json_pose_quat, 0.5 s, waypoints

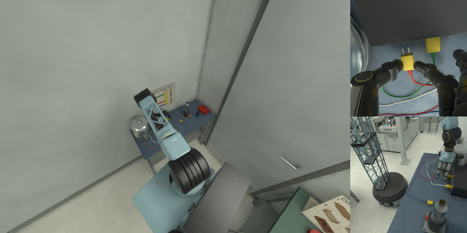R 733 -338 55, 6 -2 -100, -41 -91 0, 19, tips 0 -23 175, 30 95 176, 0 20 177, -30 95 176. Camera -6 147 1222, 45 -48 -75, -72 -69 0
{"arm": {"position": [0.733, -0.338, 0.055], "rotation": [0.006, 0.978, -0.208, 0.030], "gripper": 0.019, "thumb": [0.000, -0.023, 0.175], "index": [0.030, 0.095, 0.176], "middle": [0.000, 0.020, 0.177], "ring": [-0.030, 0.095, 0.176]}}

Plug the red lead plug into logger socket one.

{"arm": {"position": [0.743, -0.340, 0.056], "rotation": [0.005, 0.978, -0.208, 0.031], "gripper": 0.004, "thumb": [0.000, 0.000, 0.166], "middle": [0.000, -0.014, 0.161]}}
